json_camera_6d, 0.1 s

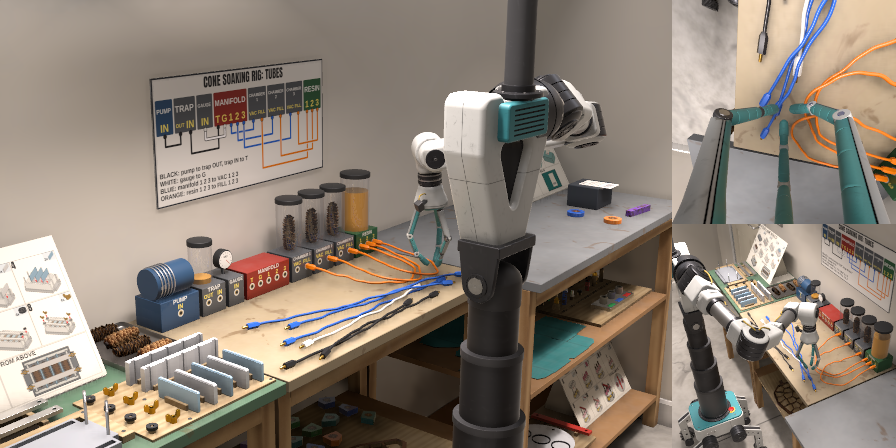R 248 93 2384, 7 95 31, -57 -21 80, 19, tips 0 -16 200, 14 8 199, -14 8 199. Base. Camera 1634, 0 -96 -26
{"arm": {"position": [0.248, 0.093, 2.384], "rotation": [-0.821, 0.231, -0.523, -0.567, -0.213, 0.796], "gripper": 0.019, "thumb": [0.000, -0.016, 0.200], "index": [0.014, 0.008, 0.199], "middle": [-0.014, 0.008, 0.199]}, "base": [0.000, 0.000, 0.000]}

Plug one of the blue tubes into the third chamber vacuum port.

{"arm": {"position": [0.263, 0.131, 2.369], "rotation": [-0.854, 0.214, -0.474, -0.516, -0.232, 0.825], "gripper": 0.020, "thumb": [0.000, -0.016, 0.200], "index": [0.014, 0.008, 0.199], "middle": [-0.014, 0.008, 0.199]}, "base": [0.000, 0.000, 0.000]}
